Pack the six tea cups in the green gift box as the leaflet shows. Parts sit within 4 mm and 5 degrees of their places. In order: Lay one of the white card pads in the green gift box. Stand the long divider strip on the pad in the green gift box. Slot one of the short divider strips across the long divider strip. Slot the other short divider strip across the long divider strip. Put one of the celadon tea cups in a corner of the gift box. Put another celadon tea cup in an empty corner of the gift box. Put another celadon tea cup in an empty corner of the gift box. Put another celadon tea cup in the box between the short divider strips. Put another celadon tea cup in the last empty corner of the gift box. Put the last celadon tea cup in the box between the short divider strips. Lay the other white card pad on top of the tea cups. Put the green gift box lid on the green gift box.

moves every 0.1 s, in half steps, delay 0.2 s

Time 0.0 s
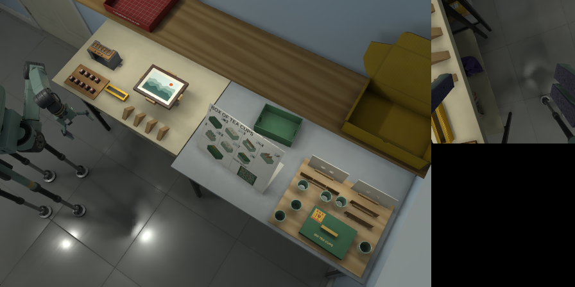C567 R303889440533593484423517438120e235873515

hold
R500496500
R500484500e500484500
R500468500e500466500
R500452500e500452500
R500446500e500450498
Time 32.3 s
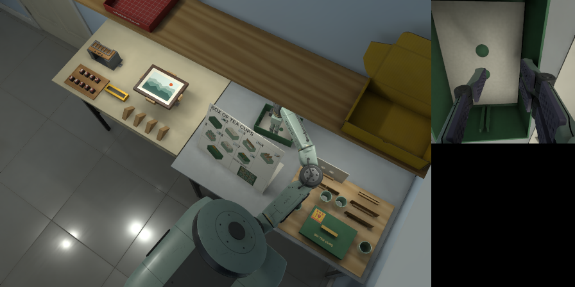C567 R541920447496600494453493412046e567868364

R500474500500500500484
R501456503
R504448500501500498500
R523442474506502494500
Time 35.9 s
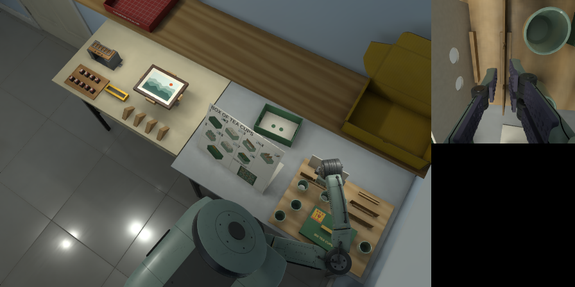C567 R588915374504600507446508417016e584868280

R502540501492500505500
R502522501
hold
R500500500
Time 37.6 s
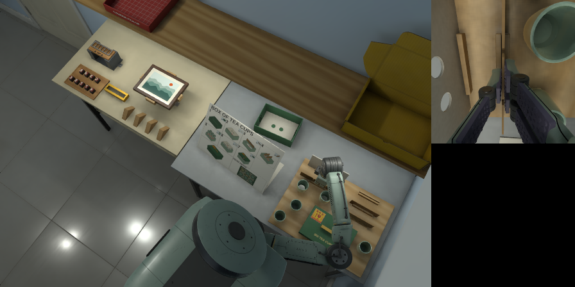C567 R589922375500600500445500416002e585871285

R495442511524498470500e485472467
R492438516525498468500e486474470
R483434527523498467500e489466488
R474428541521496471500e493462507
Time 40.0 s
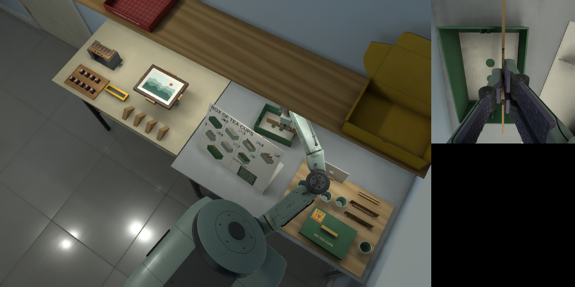C567 R551903442500600501453501412002e571857355

R472504551
R467506560
R472506551500500500500e460500548
R482510531
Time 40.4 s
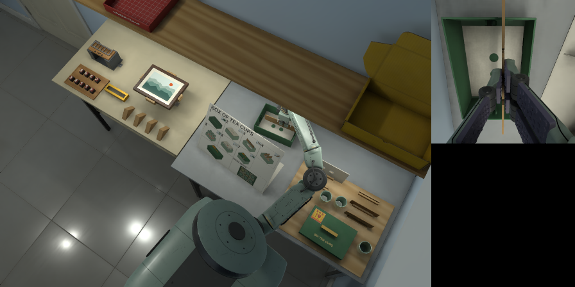C567 R548903447500600500453500412002e567858360

R494518513
R501532503
R503544499
R501552498
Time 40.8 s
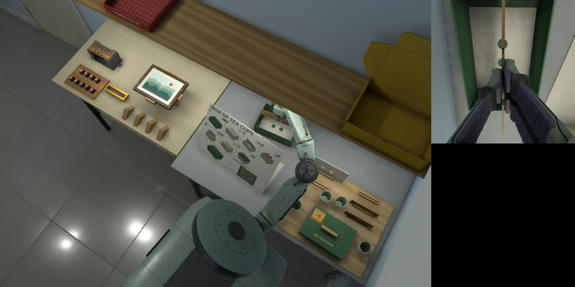C567 R544905454500600500453500412002e562859367

R498554499e509522496
R500550500e508518495
R500546500
R500538500
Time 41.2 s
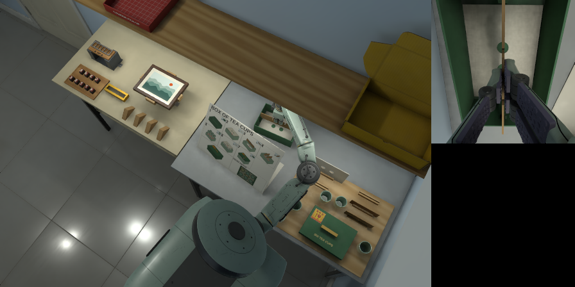C567 R545915454500600500453500412002e564864366

R500530500
R500516500
hold
hold
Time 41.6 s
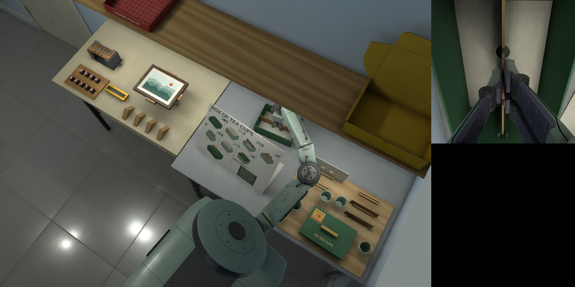C567 R545923454500600500453500412002e565868366

R500502500500500500510
R500500500500500500508
R500500500
hold
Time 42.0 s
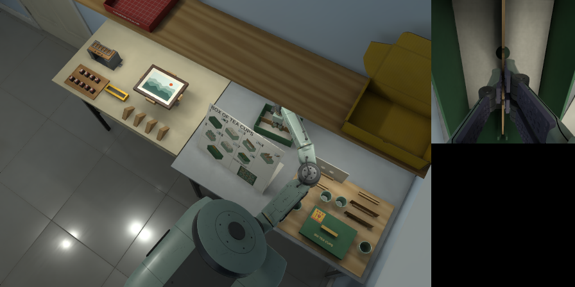C567 R545924454500600500453500412004e565868366

R500498500
R500482500
R500464500500500500516
R500444500
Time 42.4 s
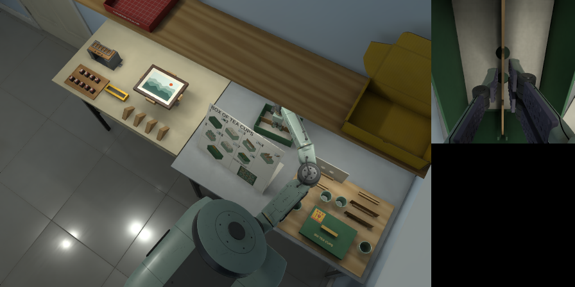C567 R545924454500600500453500412014e565868366

R503434495501500498500e495464497
R520432468507502493500e522454457
R539436435513504487500e551452416
R557448410515504484500e562458390
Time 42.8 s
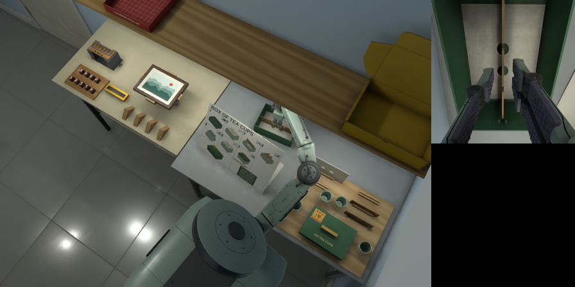C567 R545914454500600500453500412029e564864366

R560456405513504482500e555462388
R560466405509506482500e544466390
R564468403507506481500e534468394
R568474401503508481500e525470397
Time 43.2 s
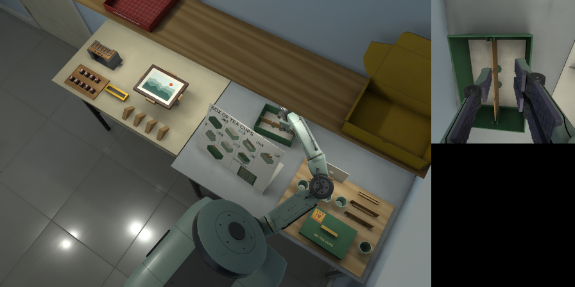C567 R554903438511599511451515414030e575855346

R568478401499508483500e517474402
R567482402494508484500e510478409
R567486402492508483500e505480413
R569492402491508485500e501484416
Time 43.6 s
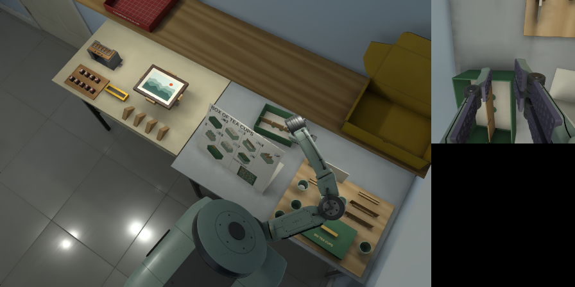C567 R567897418525596513450524417030e580848325

R572498401489508484500e499486416
R574504402488508485500e496490420
R574510402486508484500e494494423
R573514404487506487500e491498425
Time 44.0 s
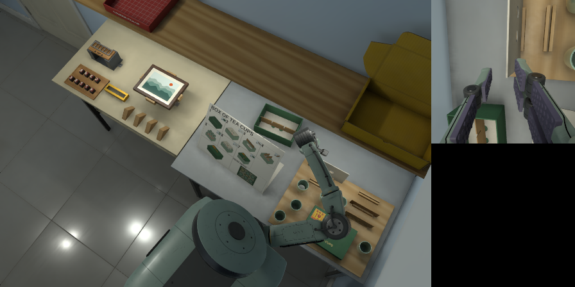C567 R581895398536593507448526418030e581845307

R571518407487506487500e489500427
R569520406487506487500e487502428
R567522405489504488500e484506428
R565524401490504489500e480508423
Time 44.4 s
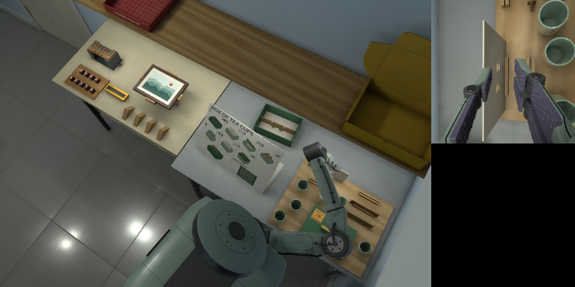C567 R596898378545589497447524419030e579845291

R562520402492504490500e477510424
R558520397492504490500e479530418
R556518396493502493500e480548416
R550514399494502494500
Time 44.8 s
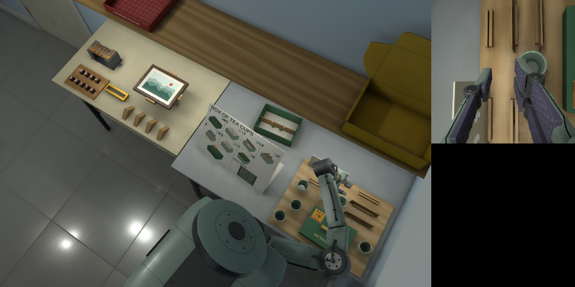C567 R610902359552585489447523419030e575846275

R544510405496502495500
R531506420
R521502445499500497500
R512502470
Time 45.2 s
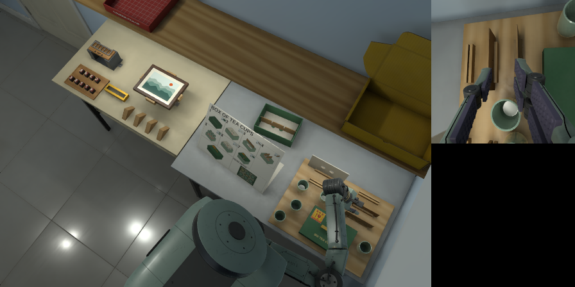C567 R620905338555582486446522418030e570854258

R504500490
R500500500
hold
R502502501497500501490
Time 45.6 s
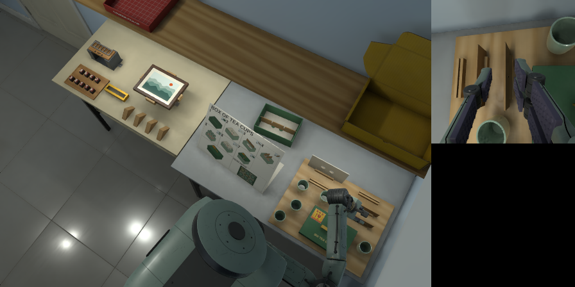C567 R623906330556581486447522418030e566856252

R509512501490500505500
R518522502484500511486
R525530502480500513500
R526534500480500513500e528494546
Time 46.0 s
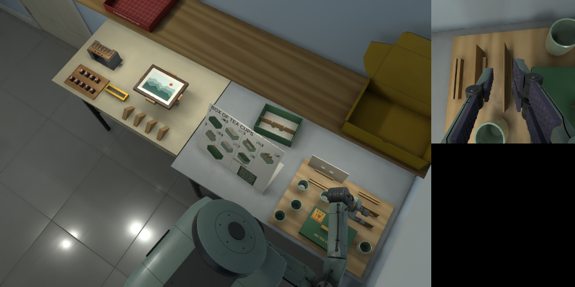C567 R624907330554582482446517417023e567855253

R525536494486500510500
R524540489492500505500
R524542484496500502500
R523542486
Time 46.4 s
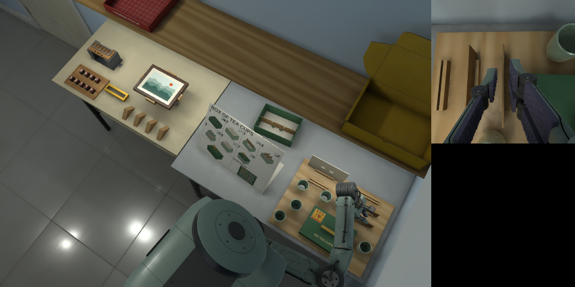C567 R630914330547584472445503416016e572855261

R522538488497500501500
R519532488
R511520493
R505510496
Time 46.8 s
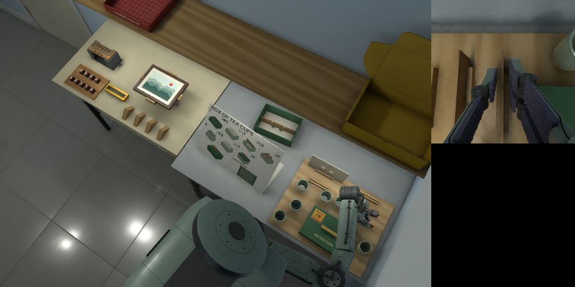C567 R634922327547583470445500416016e574859261

hold
R500500500500500500484
hold
hold
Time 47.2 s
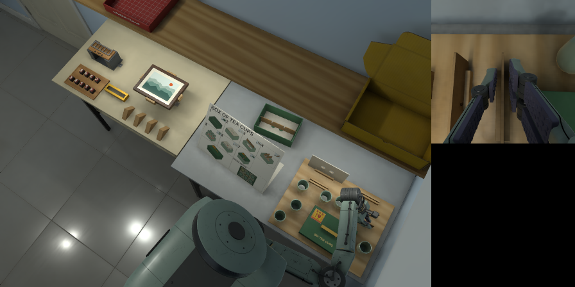C567 R635924326547583470445501416016e574861261

hold
hold
hold
hold
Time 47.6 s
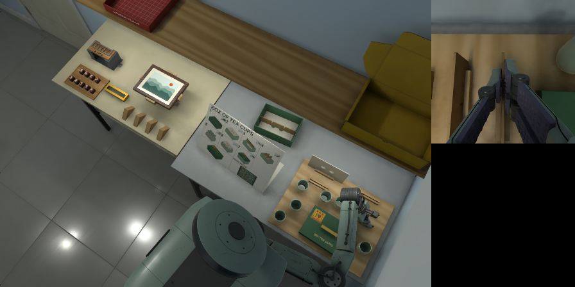C567 R635924326547583470445500416003e574861261

hold
R500496500
R500478500
R497456501e491472499
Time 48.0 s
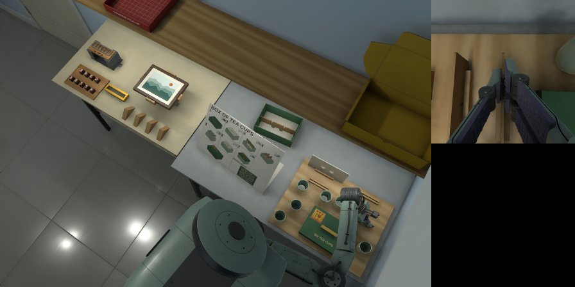C567 R635924326547583470445500416002e574861261

R481434507502490501500e480460490
R463420517501478503500
R446420532501470503500
R437426548501468503500
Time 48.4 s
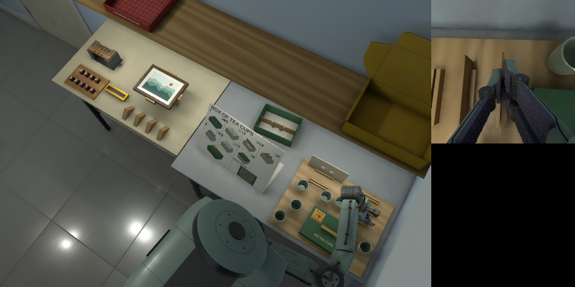C567 R633914327548584473449501414002e572856261

R433438564500468504500e494468510
R433444576500468504500e502470523
R434454586501468506500e511476535
R439462589501466506500e516484541
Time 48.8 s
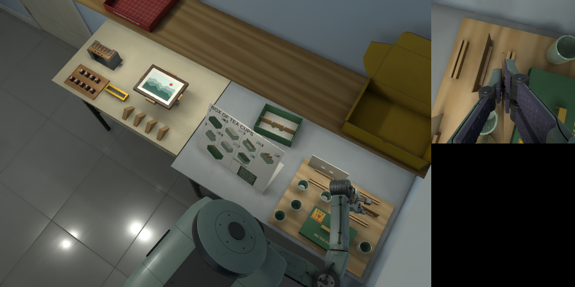C567 R620900338551585484470500405002e568849259

R440468595498466506500e522484552
R442472598498466506500e534504562
R444476599500466507500e542522569
R446480601500466507500
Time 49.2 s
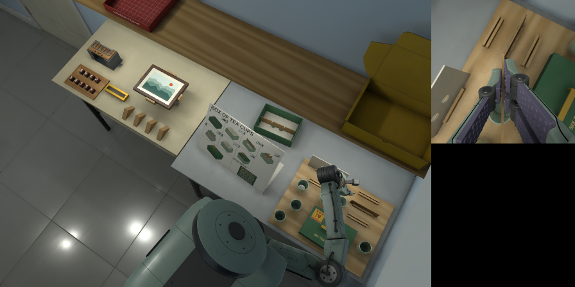C567 R607892356550586495493499400002e571845267

R446484601501466506500
R446486603500466504500
R449490603501466506500e517496577
R448492604502466504500e513496577
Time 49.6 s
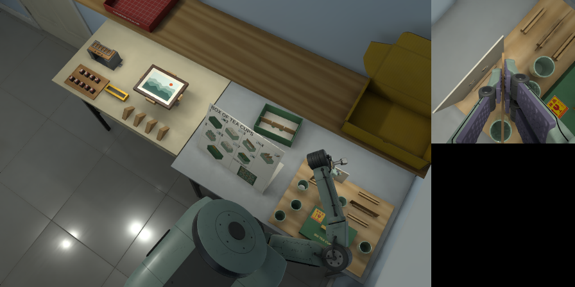C567 R596888377546588507517499401002e578847282

R448496604502466504500e510500577
R447498606503464502500e508504581
R451504604503466502500e506508577
R448508604504466500500e505512579
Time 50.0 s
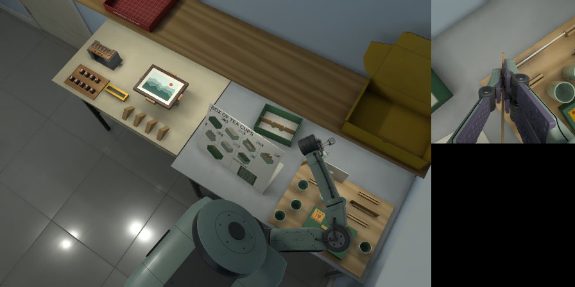C567 R585886398541590517540500408002e581846299

R449512603504466500500e501516581
R448514604506466499500e498518577
R451522604507468497500e495520575
R450526601508468495500e492520573
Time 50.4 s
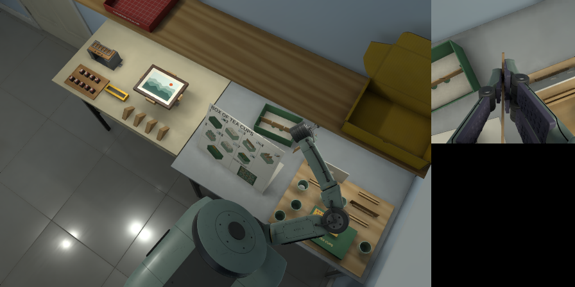C567 R575888419534589528561502420002e582848315

R451532599506468494500e491526570
R452536598507468493500e489526566
R455544590507470493500
R460546579508474491500
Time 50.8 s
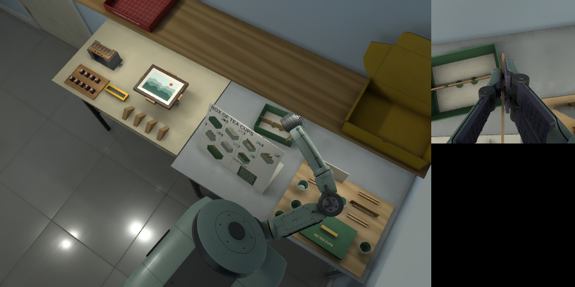C567 R564894440529587539577502437002e580852332

R468540562507478493500
R477530544506484494500
R491518522
hold
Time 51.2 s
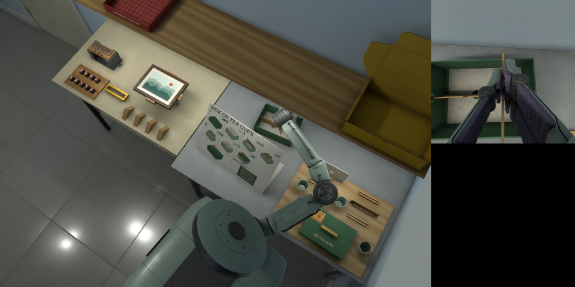C567 R557902456527584547587500451002e577858344

hold
hold
R500506500
R500512500
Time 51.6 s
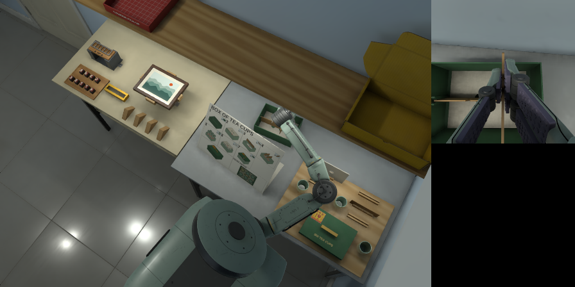C567 R556903457526583549588500453002e577860345

R500516500
R500516500
R500528500e502504497
R498542499
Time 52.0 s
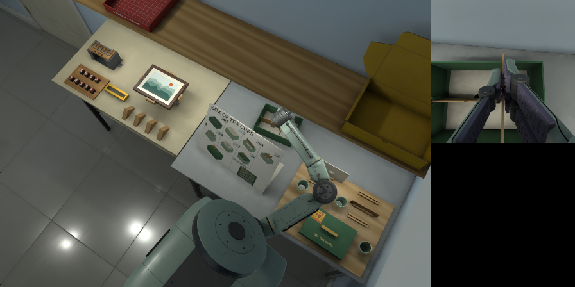C567 R556906457526583549588500452002e577861345

R501552498
R500554500
R500552500
R500548500
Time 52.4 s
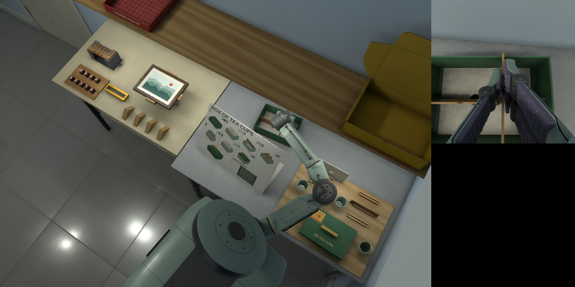C567 R556914457526583549588500452002e578863345

R500538500
R498530499
R498518499
hold
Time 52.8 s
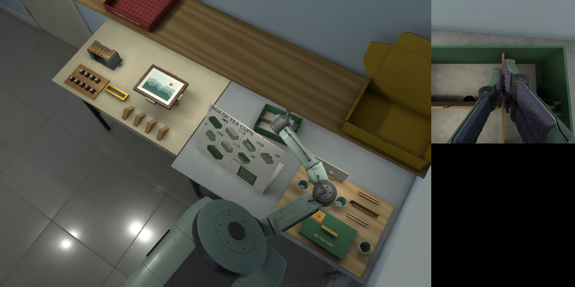C567 R556923457526583549588500452002e579869346

hold
R500500500500500500510
R500500500500500500508
hold
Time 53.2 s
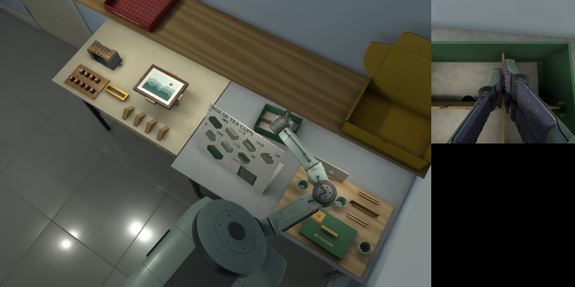C567 R556925457526583549588500452002e579870346

hold
R500496500
R500478500
R500454500500500500516e497472498
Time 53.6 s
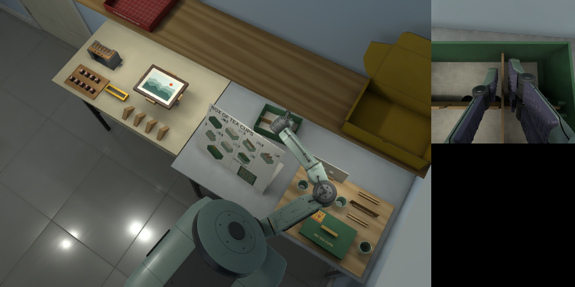C567 R556925457526583549588500453014e579870346

R502432501e495460497
R503420495499502502500
R522424469498512506500
R542436437499524509500
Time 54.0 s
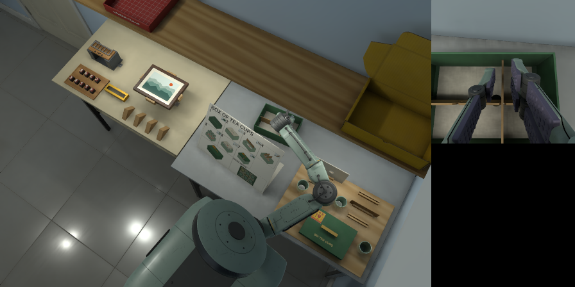C567 R556914457526583549588500452025e578865345

R557450418500532512500e522472424
R562458409501534513500e521476419
R563464408501534513500e519484417
R562470406501534513500e516488418
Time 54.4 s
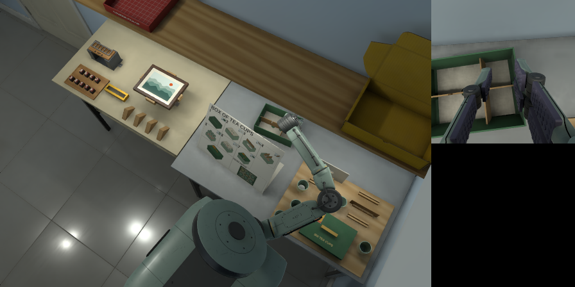C567 R564902444529585544578506438030e581859336

R563474405500536512500e513490416
R564478403501538510500e509492415
R565484404501538510500e505494413
R565488404504538509500e502498414
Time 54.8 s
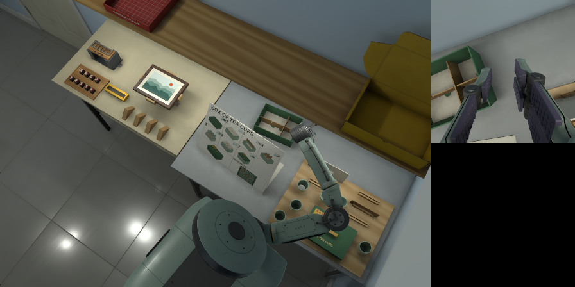C567 R577895425531587538560513421030e584856318

R566490400504538509500e499502412
R565494401505538508500e495506411
R565500401505538508500e490506415
R565504401505538508500
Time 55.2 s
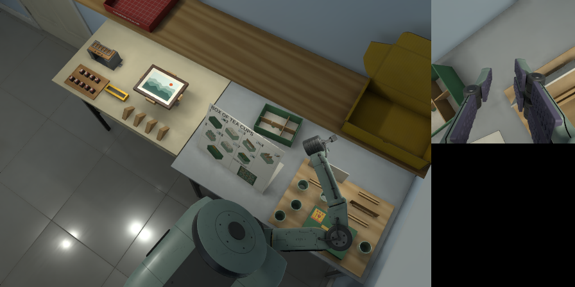C567 R590893405535588532537519409030e585856301

R564506403506538506500
R564510403504538505500e483514423
R563512405504538505500e478508429
R564516403507540504500e475512427
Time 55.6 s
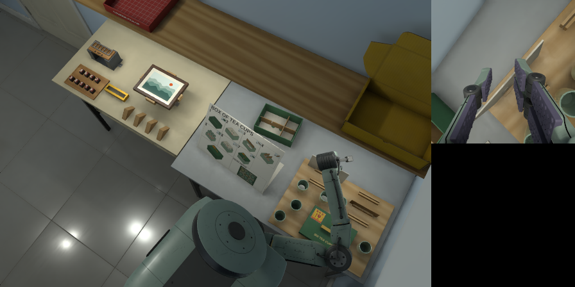C567 R603893385538589526511524404030e583859283

R564518403508540503500
R564522403508540503500
R563524405506538502500
R562528406506538502500e472518444
